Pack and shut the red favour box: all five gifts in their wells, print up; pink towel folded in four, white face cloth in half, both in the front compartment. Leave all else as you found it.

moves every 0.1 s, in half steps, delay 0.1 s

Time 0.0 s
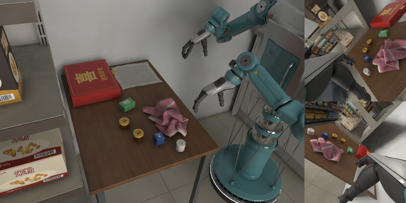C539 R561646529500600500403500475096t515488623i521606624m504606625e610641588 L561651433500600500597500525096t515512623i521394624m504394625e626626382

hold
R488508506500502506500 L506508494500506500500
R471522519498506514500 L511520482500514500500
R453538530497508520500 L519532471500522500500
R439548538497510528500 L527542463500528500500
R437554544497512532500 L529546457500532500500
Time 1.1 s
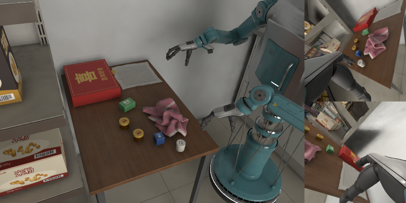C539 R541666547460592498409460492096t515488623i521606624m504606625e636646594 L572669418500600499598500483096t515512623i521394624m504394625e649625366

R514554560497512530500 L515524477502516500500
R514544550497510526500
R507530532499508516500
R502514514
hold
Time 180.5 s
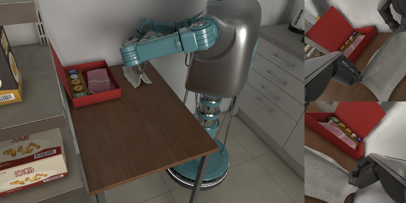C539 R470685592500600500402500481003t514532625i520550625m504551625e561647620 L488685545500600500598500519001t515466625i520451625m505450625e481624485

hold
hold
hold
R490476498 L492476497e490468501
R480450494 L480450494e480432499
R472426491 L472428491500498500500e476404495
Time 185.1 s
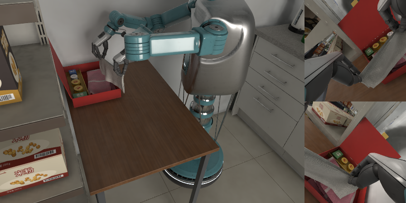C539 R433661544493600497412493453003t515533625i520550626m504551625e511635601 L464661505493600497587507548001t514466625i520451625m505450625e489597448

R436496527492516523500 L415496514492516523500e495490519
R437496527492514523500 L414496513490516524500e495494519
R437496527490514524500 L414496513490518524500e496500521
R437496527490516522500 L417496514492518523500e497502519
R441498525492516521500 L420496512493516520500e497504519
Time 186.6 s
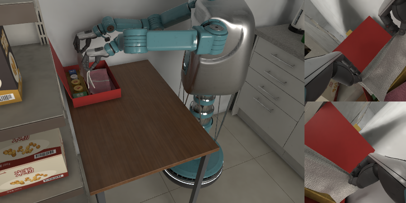C539 R403659556459591490412458477003t514533625i520551626m504552626e509634596 L424659511459591490588542522001t514466625i520450625m505449625e487596458

hold
hold
hold
hold
R499522503 L500522500
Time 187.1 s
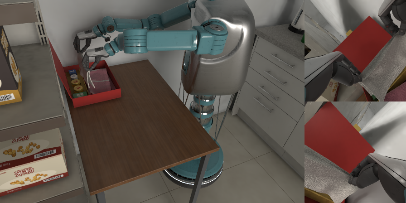C539 R403659556459591490412458477003t514533625i520551626m504552626e509634596 L424659511459591490588542522001t514466625i520450625m505449625e487596458

R502544504499500498500 L503544501501500497500
R511562506500502494500 L511560506501500493500
R520566511502502488500 L522564510502500490500e501530513
R531564517504500483500 L534562514504500483500e501526513
R541558520506500478500 L540558518506500478500e501522508
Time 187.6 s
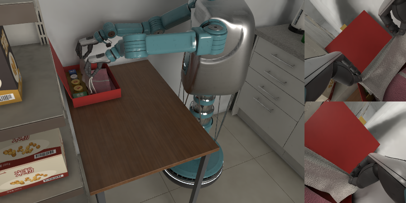C539 R405671557463593491410462478003t514533625i520550626m504552626e511637596 L427671512463592491590538523001t515466625i520450625m505449625e487603460

R544552521506500474500 L543552519508500473500e502520504
R544548521507500471500 L543548519507500471500e502516504
R541542520508500468500 L541542520508500468500
R539540520509500466500 L540540518509500466500
R538536519509500464500 L540538518509500464500
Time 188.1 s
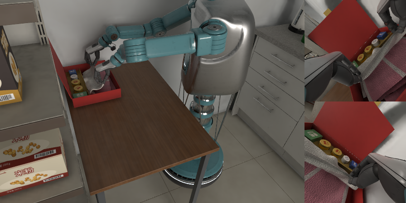C539 R417685562486599496404486476003t514533625i520550625m504551625e513640599 L438685518486599497596514525001t514466625i520451625m505450625e487608462

R538536519509500464500 L537538517509500464500
R533532516508500468500 L532532515507500471500
R525524513507498475500 L527526512506502478500
R516514506 L516514506503502488500
R506504504500500496500 L505504502502500495500
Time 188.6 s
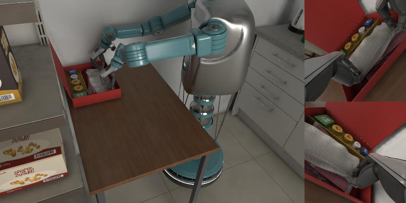C539 R427694567515599504404515476003t514532625i520549625m504550625e510636596 L449694522514599504596485524001t514466625i520451625m505450625e488613462

hold
hold
hold
hold
Rt502522493i499487495m500495498 Lt503478492i500511495m500505497
Rt502512496i501501500m500503500 Lt502489496i501498500m499497499
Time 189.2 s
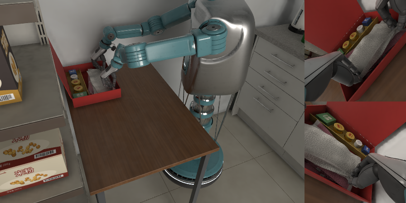C539 R428694567517599504404517476003t514532625i520549625m504550625e510636596 L449694523517598505596483524001t514466625i520451625m505450625e488613462

Rt501501499i502511501m500512501 Lt501501498i501489500m499488500
Rt502497499i503516501m500511500 Lt500507499i501486500m500488500
Rt501495499i502516500m500514500 Lt500509500i501484500m500487500
R499500498i501513499m500510500 Li500491500m500493501
Rt500498500i500509498m500506500 Lt500502501i500497500m500497501
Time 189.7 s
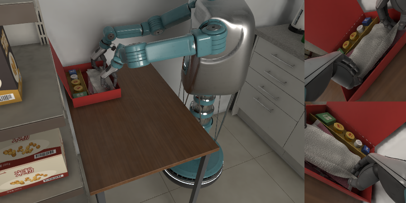C539 R428694568517599504404517476020t515529624i521564626m504564625e510636596 L449694522517599505596483524021t515471624i521435626m504436625e488613462

Rm500500501 Li500501500
hold
Rt500506499i500500501m500499500
R497492499t501513497i500494500m500498499 L497492499
R495478498t502519495i499489499m500496498 L495478498
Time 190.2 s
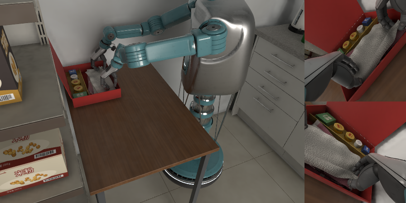C539 R428694567517599504404517476022t515530624i521569624m504566625e510636596 L449694522517598505596483524022t515472625i521434626m504434626e488613462

R492460497t502516495i499489498 L492462497e495472493
R492448497t501508498i500494499m500497499 L491450495
R500446496501502502500t500502500i500498500 L492444486
R516452496500506506500t500499500i500500501m500499500 L493448473
R540464496499510513500t499497501 L496458454
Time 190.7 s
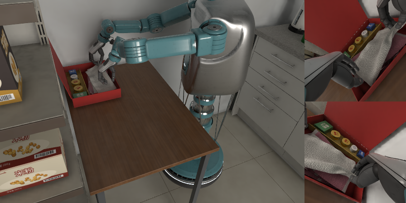C539 R427682566515599504404516477006t516541622i521562624m504563624e509633597 L447683520516599505596483524022t515472625i521434626m504434626e487607459

R564474497500514520500t499497501i500501500e552554567 L500468433
R583482495499516524500t499496502i500502500m500500501 L502476417
R593486493498518527500m500501501 L505480409e525476420
R599488493498518527500t500497501 L504482412e527476426
R600490495498518527500t500492501i500501501m500502501 L503484425
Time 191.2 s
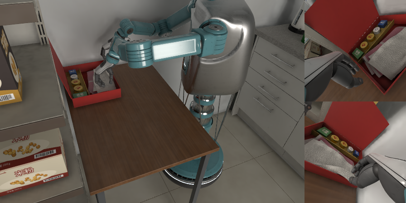C539 R445677565495600502401495491013t515536624i521564625m504563625e523646613 L447675500516599505596483524022t515472625i521434626m504434626e491600442

R600490495498518527500 L502490447
R597490494499520529500m500502500 L502496475
R589492495498518527500
R575494497499516522500 L500500500
R552496495499510513500
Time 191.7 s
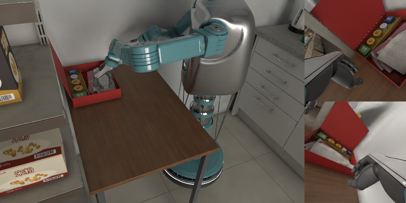C539 R469674564470595503405470507022t515529625i521565626m504565625e543659619 L448673491516599505596483524022t515472625i521434626m504434626e495598432

R524498496500504506500
R506500500
hold
hold
hold
R473504498495504498500t500503500i500497500m500498500
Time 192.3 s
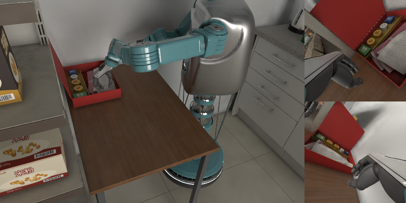C539 R474673564466594504407466511022t515529625i521565626m504566625e549661619 L448673491517599505596483524022t515472625i521434626m504434626e495598432

R445508499492508497500t500506500i500494500m500495500e470494485
R421510499487510495500e458490477
R409512500484510494500t500505500i500494500m500495500e453488470
R403514497484512494500t500504500m500495500e450486465
R400514499484512494500t500502499i500498499m500499500
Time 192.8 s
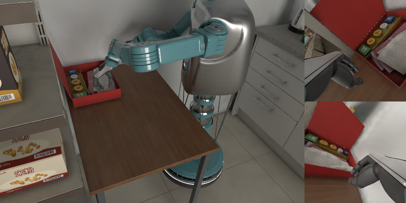C539 R457676563471596497406472521009t515535625i521558626m504560625e541660615 L448673491517599505596483524022t515472625i521434626m504434626e495598432

R399514497482512494500t501508497i500494498m500497499
R400514499483512496500t500501500i500498500m500499500
R402520498486510497500t500506498i500495499m500497499
R408524498490508498500t501510497i500493498m500496499
R421526499t499498501i500502500m500499500
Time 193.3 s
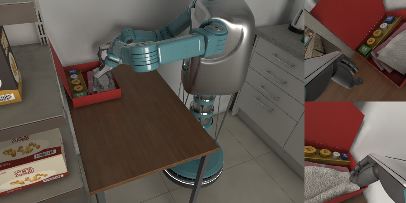C539 R431681563475596487408480534000t516541623i521553625m504556625e527654603 L448673491517599505596483524022t515472625i521434626m504434626e495598432

R440524497498502501500
R467516499498500501500
hold
L500500500
hold
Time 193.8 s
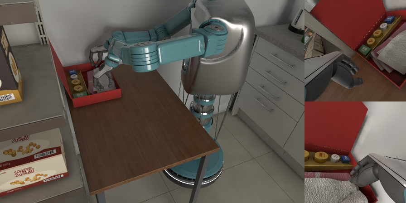C539 R420684562475596485408482535003t515538624i521556625m504556625e519648596 L448673491517599505596483524022t515472625i521434626m504434626e495598432

hold
R502520499
R504538500501500502500
R508546499e510512502
R511542500e510510504
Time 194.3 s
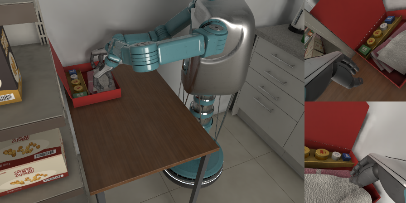C539 R421690562475596486408481535003t515538624i521556625m504556625e520649595 L448673491517599505596483524022t515472625i521434626m504434626e495598432

R512538502
R509530501
R498518496
R488510492t500498500
R480506489
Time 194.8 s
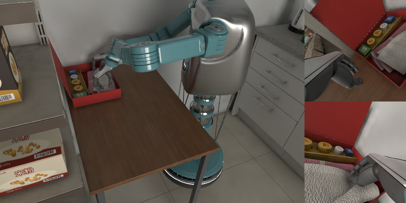C539 R422697562474596486408480535002t514539624i521556625m504556625e522651595 L448673491516599505596483524022t515472625i521434626m504434626e495598432

R477504488t502498500m500501501
R485504491
hold
Rt504500501m500501501
Rt503502500i500499500m500499500
Rt503506498i500497499m500498499
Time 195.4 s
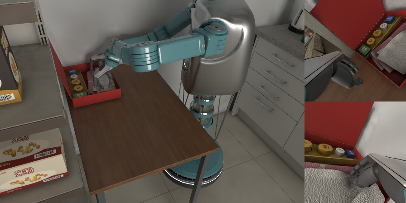C539 R419697560474596486408481535004t513537624i521556625m504556625e519648591 L448673491517599505596483524022t515472625i521434626m504434626e495598432

Rt503508498i500495499m500497499
Rt502506498i500497499m500498499
R497504499t501502500
hold
R499488498t500497501i500502501m500503501
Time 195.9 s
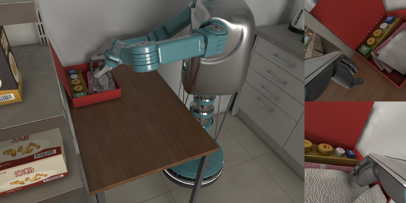C539 R419697560474596486408480535000t515542623i521553624m504554624e519648591 L448673491517599505596483524022t515472625i521434626m504434626e495598432

R500470500t500488501i500511501m500511501
R503456501501498497500t500479502i500519501m500516501
R503452501502494495500t500480501
R504462505503488488500i500512500m500512500
R508476509507482480500
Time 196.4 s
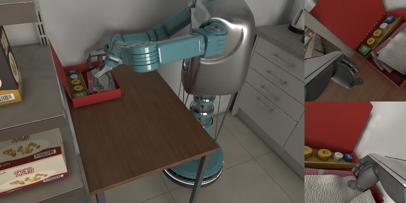C539 R419688560477596486407483532032t515523625i521571626m504569625e518647593 L448673491517599505596483524022t515472625i521434626m504434626e495598432

R512486512507478475500
R512488512509478475500
R512490512509478475500
R514490512509476475500
R514492512509476475500
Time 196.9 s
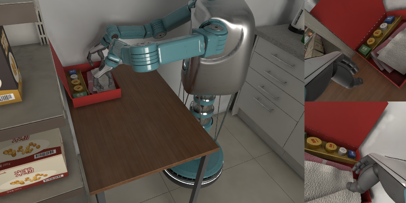C539 R423685563501600492401502512040t515519624i521574625m504575625e513641596 L448673491517599505596483524022t515472625i521434626m504434626e495598432

R514492512509476475500
R512492508507478475500
R509492507506482478500
R506494504503488486500
R503498503502494495500
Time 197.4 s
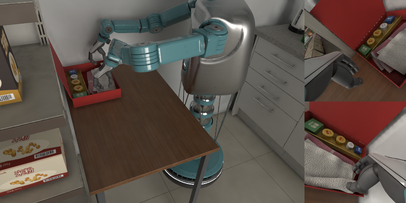C539 R427683566523597501403523494040t515519624i521574625m504575625e508632594 L448673491517599505596483524022t515472625i521434626m504434626e495598432

hold
hold
R501516502
R503530501
R503542501
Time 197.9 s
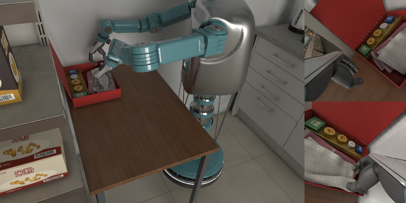C539 R428685567524597502403524493040t515519624i521574625m504575625e507631594 L448673491517599505596483524022t515472625i521434626m504434626e495598432

R503542501500502500500
R503538503
R503528503
R501516502
hold
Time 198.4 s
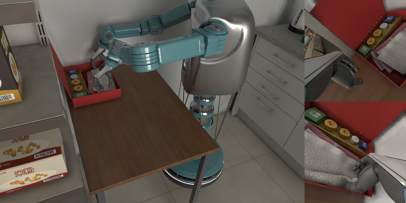C539 R428693567524597501403524494040t515519624i521574625m504575625e508633592 L448673491517599505596483524022t515472625i521434626m504434626e495598432

hold
hold
Rt500505500i500495500m500495500
R503500501
R504500500t500505500i500495500m500495500
R505502502t500504500i500495500m500495500
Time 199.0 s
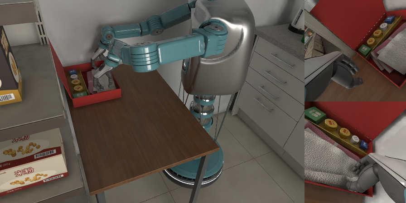C539 R429694567524597501403524494033t515523624i521570625m504571625e509634592 L448673491517599505596483524022t515472625i521434626m504434626e495598432

R505502502t500504500i500495500m500495500
R505500502t500504500i500495500m500495500
R504500500t500504500i500495500m500495500
R504500500t500504500i500495500m500495500
R504500500t500504500i500494500m500495500
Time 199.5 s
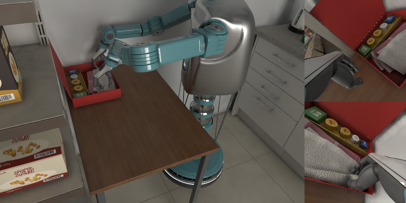C539 R430694568524597501403524494021t515528624i521564626m504564626e510635593 L448673491517599505596483524022t515472625i521434626m504434626e495598432

R505500502t500504500i500494500m500494500
R503500501t500505500i500493500m500494500
Rt500505499i500493499m500494499
Rt500506500i500492499m500493499
Rt500507500i500492499m500493499
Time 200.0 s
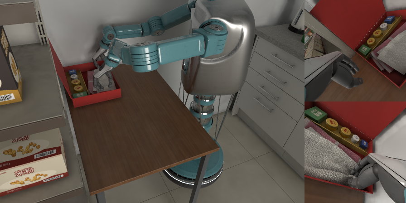C539 R430694568524597501403524494012t515531625i521557626m504558626e510636594 L448673491517599505596483524022t515472625i521434626m504434626e495598432

Rt500502499i500492499m500493499
Rt500502499i500492498m500493499
Rt500507498i500494498m500497498
Rt501516496i499493497m500496497
Rt502524493i498489495m501495496
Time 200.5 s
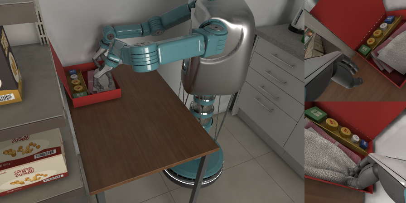C539 R430694568524597501403524494008t515529625i522552626m504554626e510636594 L448673491517599505596483524022t515472625i521434626m504434626e495598432

Rt502527491i498485494m501493496
hold
hold
R497494499499500509500
R493486494500498515500
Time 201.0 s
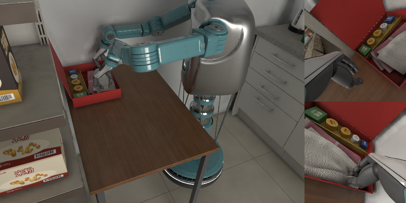C539 R430693568524597501403524494005t515532625i522551626m505554625e510636594 L448673491517599505596483524022t515472625i521434626m504434626e495598432

R490482491499498522500
R486478488499500529500e518520527
R483480485498500531500e518520523
R480482483497500529500
R481486480496498528500
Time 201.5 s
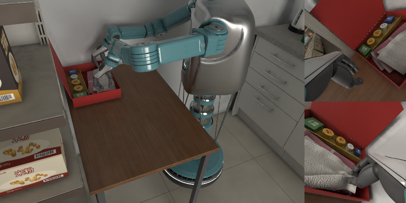C539 R426689565500600500400500493004t515533625i522552626m505554625e514641600 L448673491517599505596483524022t515472625i521434626m504434626e495598432

R479488481498498527500
R480492483499500524500
R483492485500500520500m500492496
hold
R497500497
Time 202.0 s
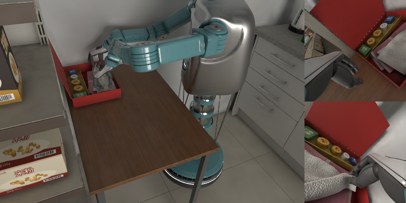C539 R420686560480598499402480492004t515534625i522552626m504554626e517645599 L448673491517599505596483524022t515472625i521434626m504434626e495598432

hold
hold
hold
R497490493500500504500
R491480484499498507500
R485470476498496510500
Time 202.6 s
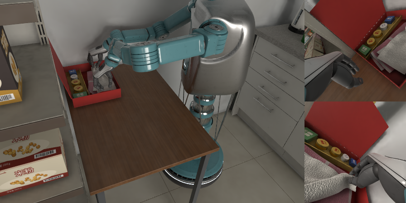C539 R420685559478598499403478492004t515534625i522552626m504554626e517645599 L448673491517599505596483524022t515472625i521434626m504434626e495598432

R479466472498496512500
R477468471498496512500
R474474470498496510500
R474480470499494509500
R473486472499494507500
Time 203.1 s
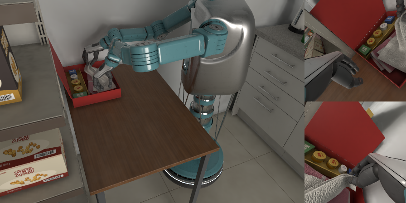C539 R414677552470595496405469489004t515534625i522552626m504554626e514642595 L448673491517599505596483524022t515472625i521434626m504434626e495598432

R475488476499494507500
R481490480
R489494489501498502500
hold
hold
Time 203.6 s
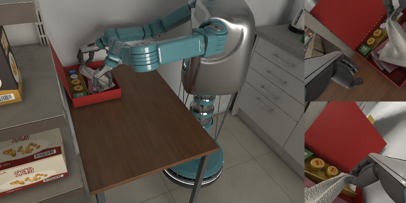C539 R409674547466594495407466486004t515534625i522552626m504554626e511638589 L448673491517599505596483524022t515472625i521434626m504434626e495598432

hold
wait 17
R501510508
R501522517
R502532525
R502536530500502500500
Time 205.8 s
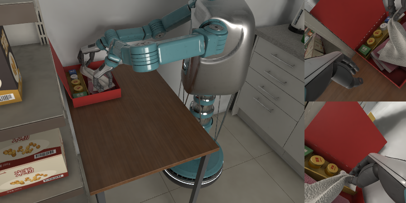C539 R409677549466594495407466486004t515534625i522552626m504554626e512638590 L448673491517599505596483524022t515472625i521434626m504434626e495598432

R505540533
R505536533499502498500
R507534532500504496500
R511530530501504493500
R512526529501504493500
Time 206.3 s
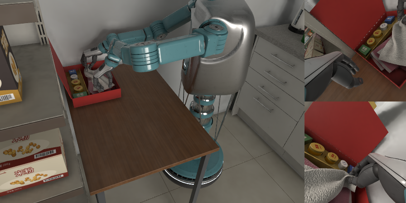C539 R410687557468595496406468488004t515534625i522552626m504554626e514642593 L448673491517599505596483524022t515472625i521434626m504434626e495598432

R514522529501504493500
R519516525501504491500
R523510523500504489500
R523506523502504488500e507504527
R524506520502504488500
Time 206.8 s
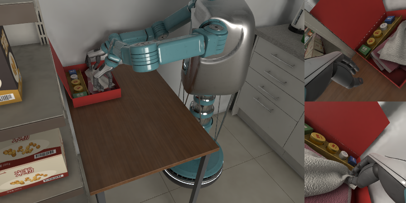C539 R415691564476597497403475491004t515534625i522552626m504554626e516644597 L448673491517599505596483524022t515472625i521434626m504434626e495598432

R521504519502502490500
R517504515501502491500
R510502509
hold
hold
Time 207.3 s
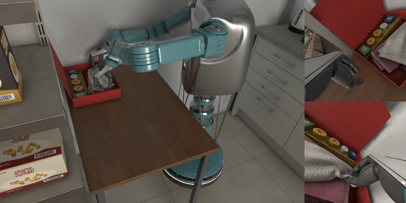C539 R420692568482598498402482493004t515534625i522552626m504554625e518645602 L448673491517599505596483524022t515472625i521434626m504434626e495598432

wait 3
Rt503522492i498487494m500493497
Rt502510496i499499498m500503499
Rt501491499i499516501m500515500
Rt500479500i499528501m500520500
Rt500477500i498522499m500518500
Rt500484500i499517498m500515500
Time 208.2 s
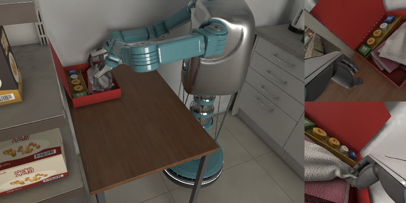C539 R420692568482598499402482493023t515528624i522565627m504566625e518645602 L448673491517599505596483524022t515472625i521434626m504434626e495598432

Rt500494500i500506499m500508500
Rt500499500
Rt500501500
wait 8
R502496499
R503490501
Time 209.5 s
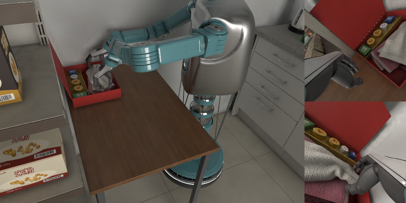C539 R420692568482598499402482493052t515513624i521581626m504580626e518645602 L448673491517599505596483524022t515472625i521434626m504434626e495598432

R504484500499500498500
R504478500500500496500
R502472499501500491500
R502468499501500487500
R501464497502500484500
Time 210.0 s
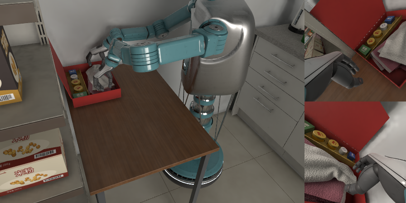C539 R421687568486599499401485493052t515513624i521581626m504580626e517644604 L448673491517599505596483524022t515472625i521434626m504434626e495598432

R499464498501500482500
R497466499502500484500
R498474501502500488500
R499484498500500494500
hold
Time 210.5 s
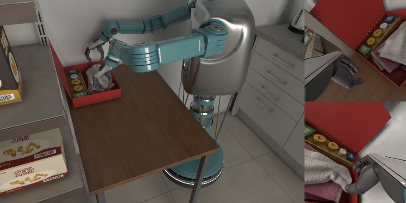C539 R421679568499600500400499493052t515513624i521581626m504580626e511636601 L448673491517599505596483524022t515472625i521434626m504434626e495598432

hold
hold
Rt500504500i500496500m500496500
Rt500505500i500495500m500495500
Rt500505500i500494500m500495500
Rt500504500i500494500m500495500
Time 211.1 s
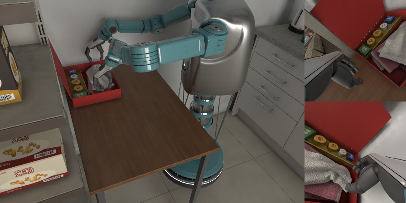C539 R421678568500600500400500493045t515517624i521577626m504577625e511636601 L448673491517599505596483524022t515472625i521434626m504434626e495598432

Rt500504500i500494500m500495500
Rt500504500i500493500m500495500
Rt500504500i500493500m500495500
Rt500504500i500493500m500495500
Rt500504500i500493500m500495500
